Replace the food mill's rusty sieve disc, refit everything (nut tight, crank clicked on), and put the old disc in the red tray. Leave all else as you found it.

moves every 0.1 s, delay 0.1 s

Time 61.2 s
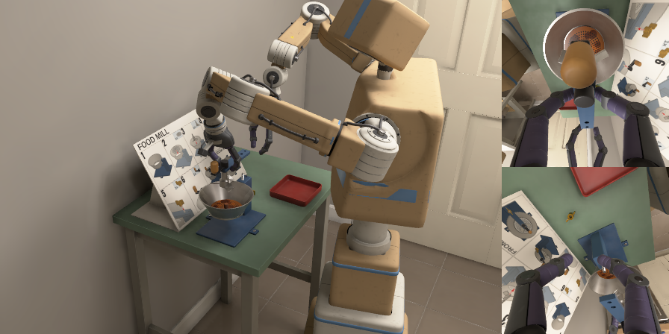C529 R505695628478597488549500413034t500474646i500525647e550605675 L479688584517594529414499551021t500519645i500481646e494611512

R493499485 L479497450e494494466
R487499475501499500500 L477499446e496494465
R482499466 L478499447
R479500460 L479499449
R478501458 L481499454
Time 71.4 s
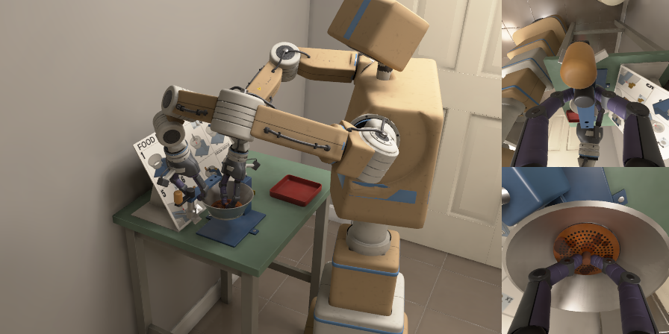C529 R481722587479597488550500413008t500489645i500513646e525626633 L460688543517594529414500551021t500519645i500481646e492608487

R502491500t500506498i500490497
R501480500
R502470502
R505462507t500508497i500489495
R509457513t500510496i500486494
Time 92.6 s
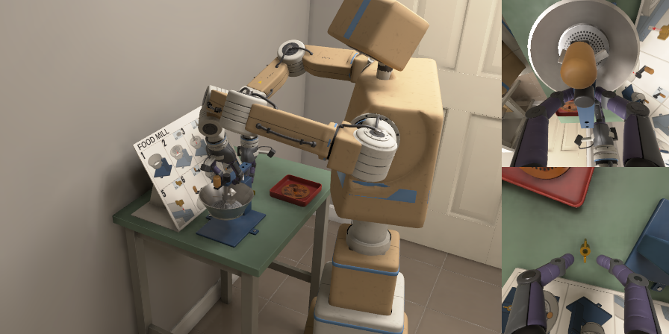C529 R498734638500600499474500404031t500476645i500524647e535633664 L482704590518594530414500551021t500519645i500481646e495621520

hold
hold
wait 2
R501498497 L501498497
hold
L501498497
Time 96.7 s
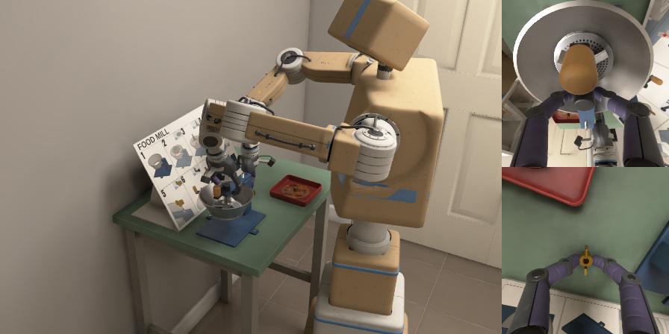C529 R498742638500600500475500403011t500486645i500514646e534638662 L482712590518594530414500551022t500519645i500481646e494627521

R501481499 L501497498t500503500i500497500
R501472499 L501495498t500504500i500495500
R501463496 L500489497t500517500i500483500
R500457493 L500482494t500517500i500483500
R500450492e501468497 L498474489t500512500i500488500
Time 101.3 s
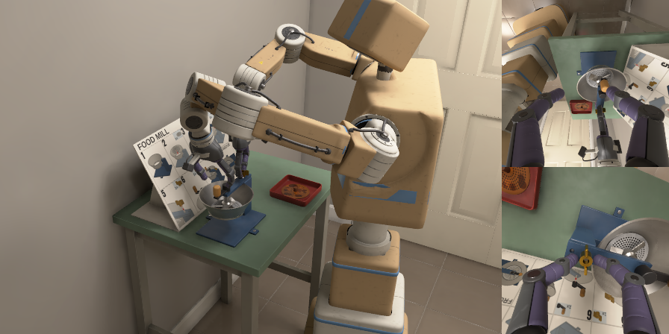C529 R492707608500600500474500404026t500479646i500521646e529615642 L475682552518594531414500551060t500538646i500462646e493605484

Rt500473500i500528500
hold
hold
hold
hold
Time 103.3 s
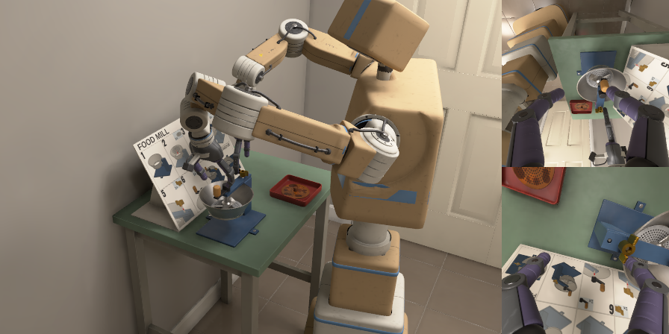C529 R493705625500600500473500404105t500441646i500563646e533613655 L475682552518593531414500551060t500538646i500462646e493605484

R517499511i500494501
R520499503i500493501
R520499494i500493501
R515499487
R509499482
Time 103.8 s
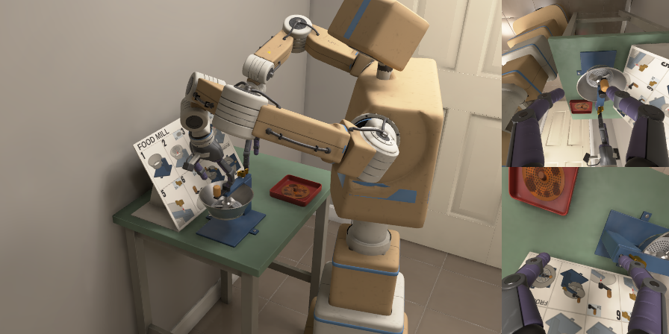C529 R501705625499600500472500404097t500441646i500554647e536612660 L475682553518594531414500551060t500538646i500462646e493605484

R500499480
R493499483i500503499
R486499488i500505499
R482500495i500507499
R480499504i500509499
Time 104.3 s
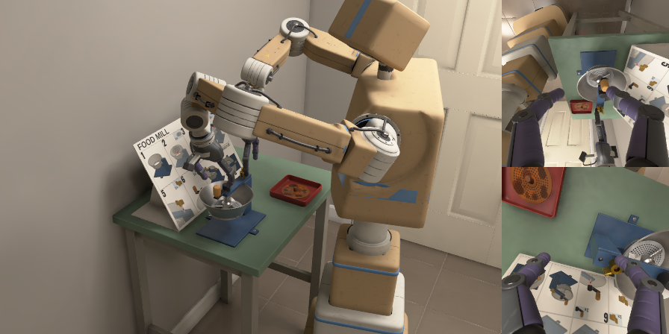C529 R497705617501600500474500404098t500441646i500556647e532613652 L475682552518594531414500551060t500538646i500462646e493605485

R483499513i500504499
R492499518i500502500
R501499520i500499500
R509499519i500496501
R515499514i500494501
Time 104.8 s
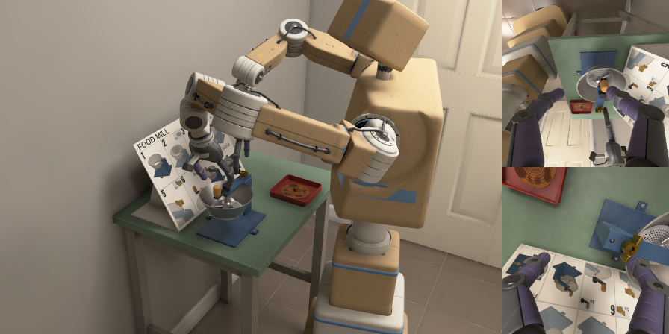C529 R493706625500600500473500404107t500441646i500565645e533614654 L475682552518594531414500551060t500538646i500462646e493605484

R519499506i500492502e507496512
R521499499i500491502
R518499490i500492502
R512499484
R504499481i500498500
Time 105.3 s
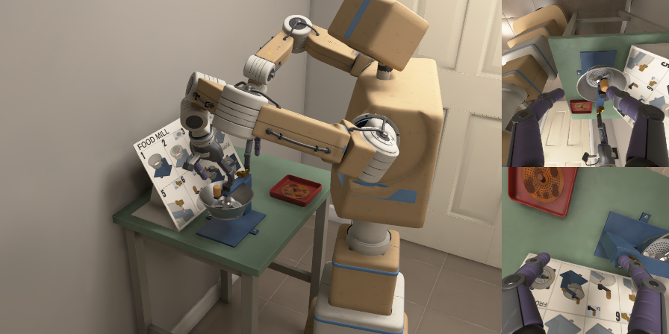C529 R501706625500600500472500404097t500441646i500555647e536612660 L475682553518594531414500551060t500538646i500462646e493605484

R496499481i500501499
R489499485i500503499
R484499491i500506499
R481499500i500509499
R480499509i500508499
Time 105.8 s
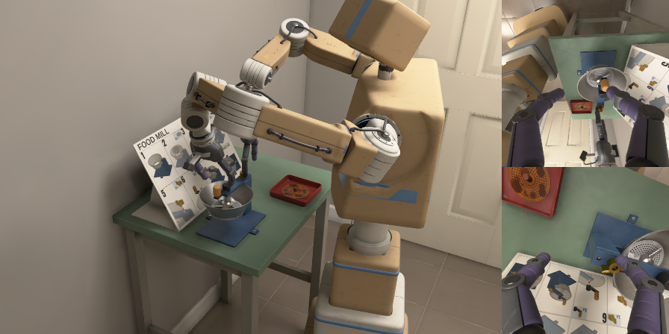C529 R496706617501600500474500403099t500441646i500557647e532613651 L475682552518594531414500551060t500538646i500462646e493605485

R487500516i500504500
R496499520i500501500
R505498520i500498500
R512499517i500495501
R517499510i500492501
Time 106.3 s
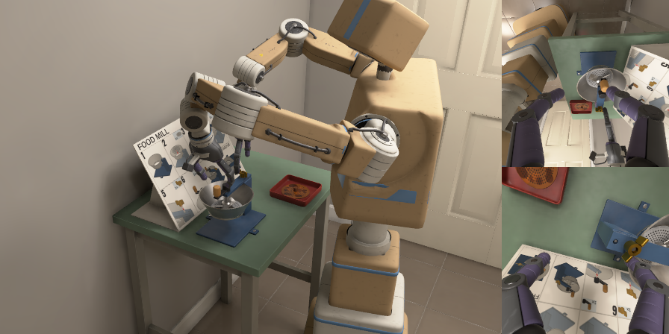C529 R494706626500600500473500404107t500441646i500565645e534613656 L475682552518594531414500551060t500538646i500462646e493605484

R520499503i500491502e506496510
R520499494i500491501
R516499487i500493501
R509499483
R501499481
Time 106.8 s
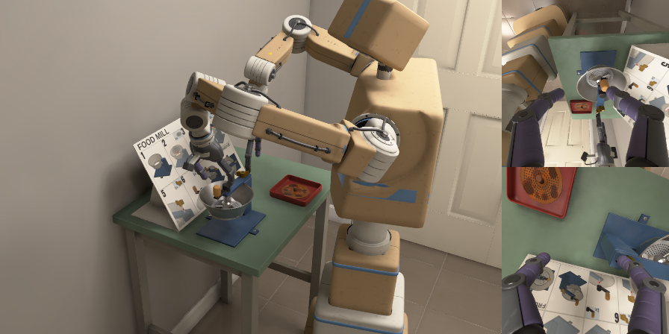C529 R502706624500600500472500404096t500441646i500553647e536612659 L475682553518594531414500551060t500538646i500462646e493605484

R492499483i500503500
R486499487i500505500
R483499495i500507499
R480499504i500509499
R483500513i500505499
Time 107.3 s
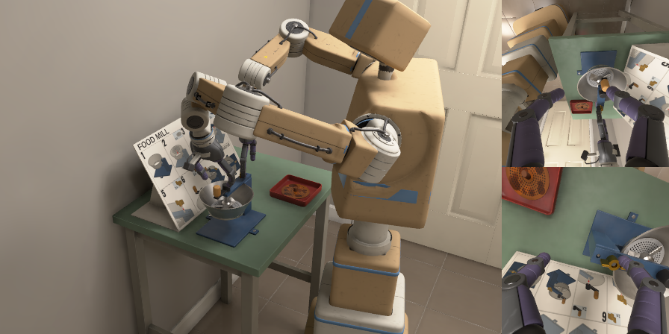C529 R495706618501600500474500404100t500441646i500558647e532614651 L475682552518594531414500551060t500538646i500462646e493605485

R490499519
R501499521
R509499519i500496501
R515499513i500494501
R519499507i500492502
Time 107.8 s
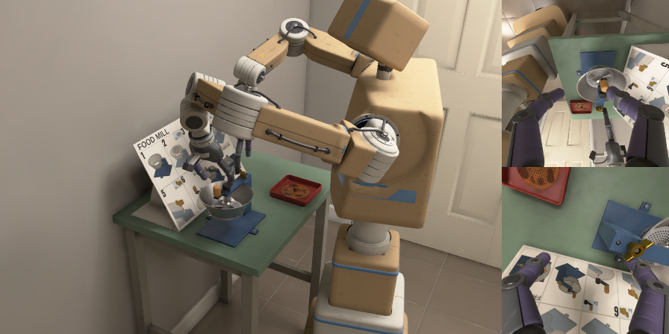C529 R494706626500600500473500404107t500441646i500565645e533614655 L475682552518594531414500551060t500538646i500462646e493605484

R520499499i500491502
R518499491i500492501e501497500
R513499484
R505499480
R496499482i500502500
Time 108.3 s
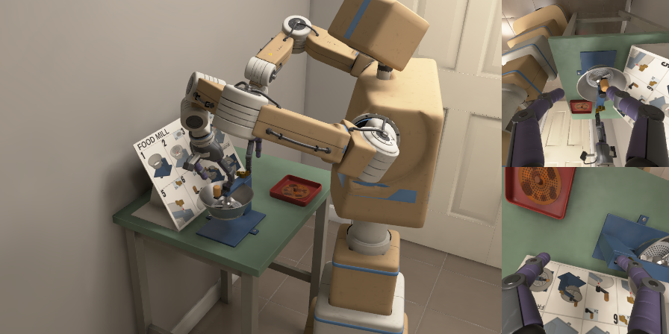C529 R502706623500600500472500404095t500441646i500553647e535612659 L475682553518594531414500551060t500538646i500462646e493605484

R489499485i500504500
R484499491i500506500
R482499498i500508499
R486499502i500507499
hold
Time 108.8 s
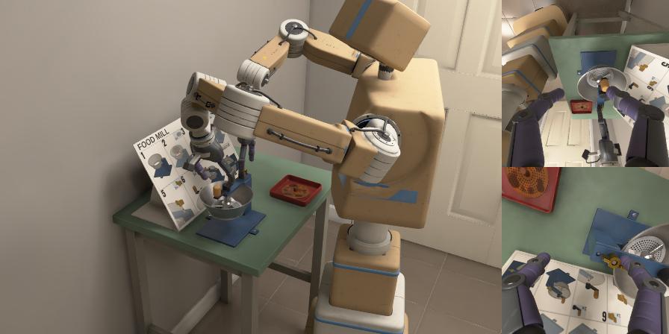C529 R495707618501600500474500404101t500441646i500559647e531614651 L475682552518594531414500551060t500538646i500462646e493605485

hold
R501498501
hold
R500499501i500498500
R497499503
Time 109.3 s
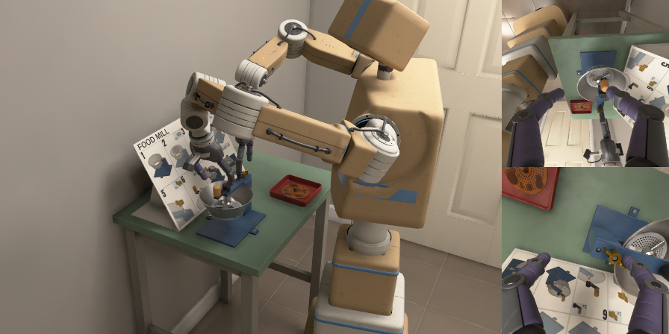C529 R494707618500600500473500404103t500441646i500561646e531614651 L475682552518594531414500551060t500538646i500462646e493605484

R493499506i500497500
R494499510
R498499512i500496500
R502499514
R505498513i500495501
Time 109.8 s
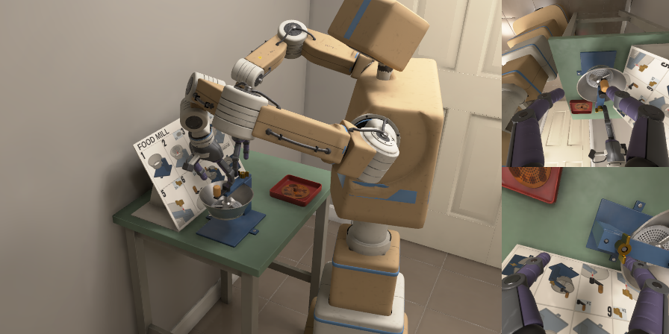C529 R492707622500600500473500404103t500441646i500561646e532614651 L475682552518594531414500551060t500538646i500462646e493605484

R507498510i500494501
R508499508i500492501
R510499507i500490502
R511499506i500488502
R509499504i500486502
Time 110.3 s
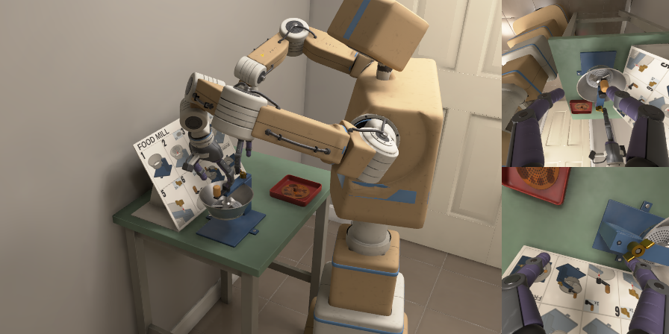C529 R494707626499600500472500404108t500441646i500566645e534613657 L475682552518593531414500551060t500538646i500462646e493605484

Ri500483503
Ri500482503
Ri500480503
Ri500479503
R507499503i500477502
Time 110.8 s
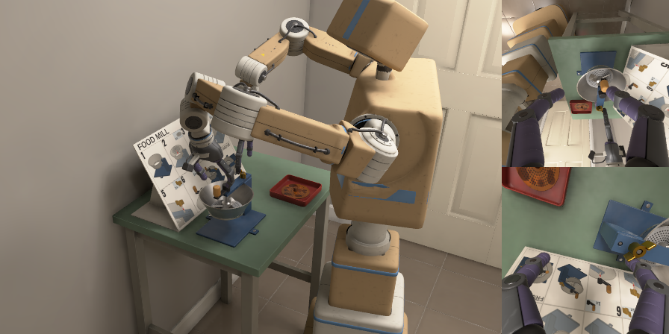C529 R494706626499600500471500404108t500441646i500565645e534613657 L475682552518593531414500551060t500538646i500462646e493605484

Ri500476502
Ri500475502
Ri500474502
Ri500473502
R506499503i500472502
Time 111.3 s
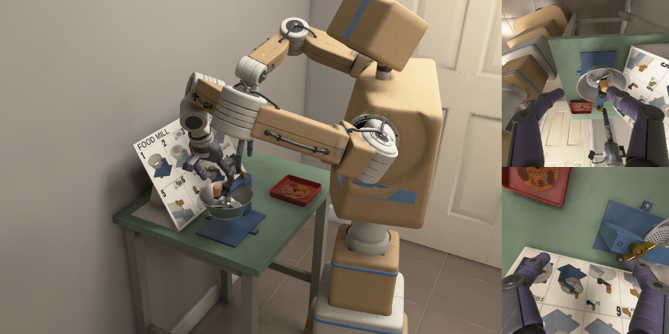C529 R494706626499600500471500404106t500441646i500564645e534613657 L475682552518593531414500551060t500538646i500462646e493605484

R504499502i500472502
R503497501i500471501
R500493500i500472501
R500486500i500473500
R503477500
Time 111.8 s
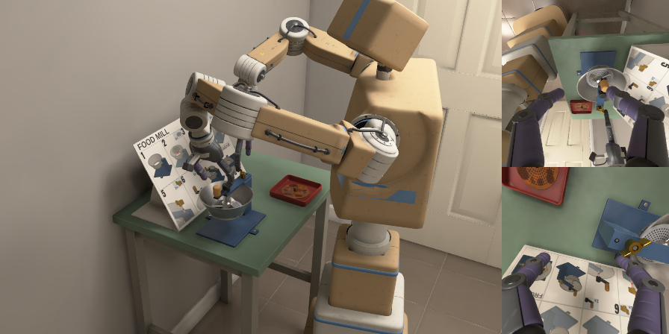C529 R493703626500600500472500404082t500441646i500540647e534612656 L475682552518594531414500551060t500538646i500462646e493605484

R508470500i500511500e507481500
R518467503i500521500e513477508
R527467507i500521500e518478516
R532469509i500512499e523475517
R532474508e523477514
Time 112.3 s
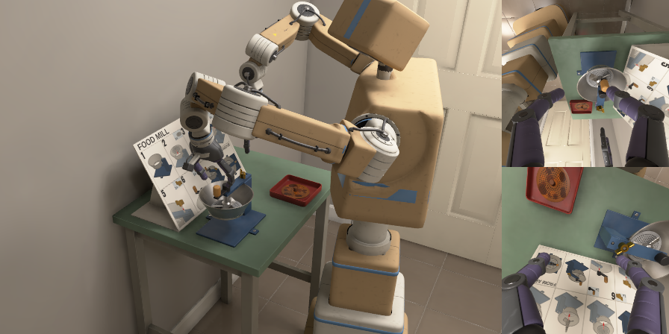C529 R502688627499600500473500404097t500441646i500555647e540602660 L475682552518594531414500551060t500538646i500462646e493605484

R526481506e517486511
R515489504e509494506
R507495501
hold
hold
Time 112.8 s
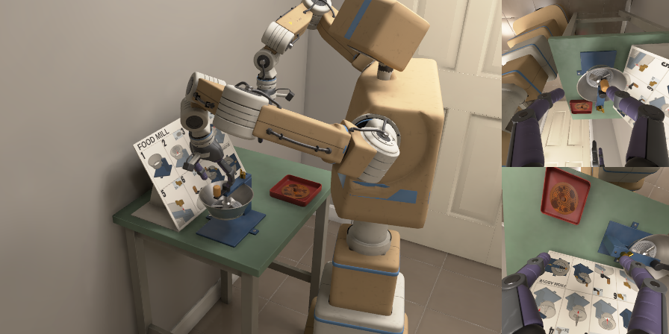C529 R511682630500600500473500404100t500441646i500558647e549595666 L475682552518594530414500551060t500538646i500462646e493605485

hold
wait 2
R501499499
R501499498
hold
hold
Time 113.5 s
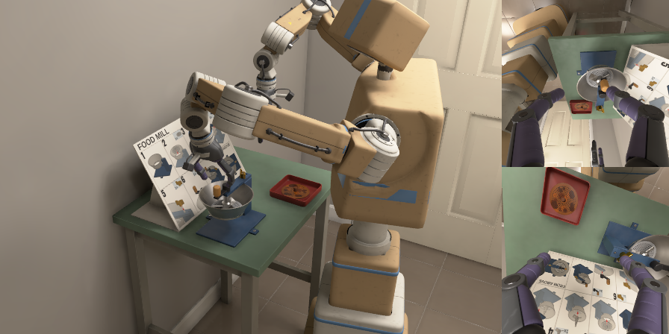C529 R511682630500600500473500404100t500441646i500558647e548595665 L475682552518594531414500551060t500538646i500462646e493605484

hold
hold
hold
hold
hold
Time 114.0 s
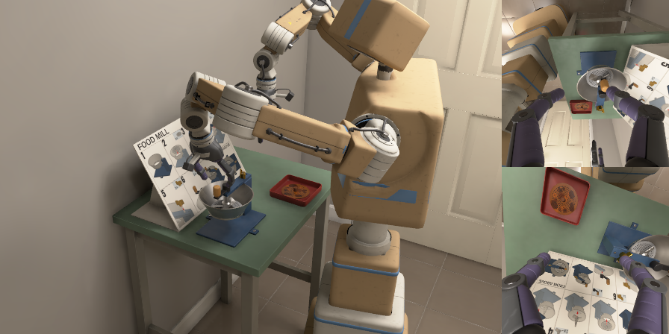C529 R511682630500600500473500404100t500441646i500558647e548595665 L475682552518594531414500551060t500538646i500462646e493605484

hold
hold
hold
hold
hold
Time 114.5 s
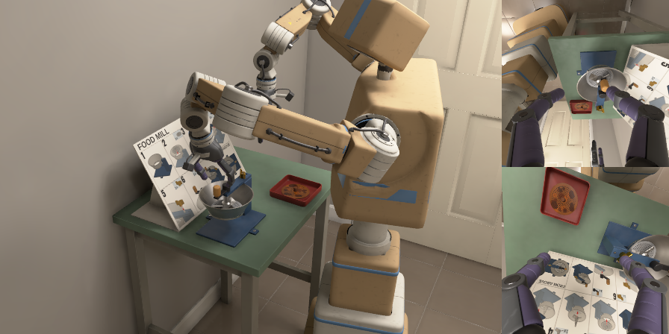C529 R511682630500600500473500404100t500441646i500558647e548595665 L475682552518594531414500551060t500538646i500462646e493605484

done
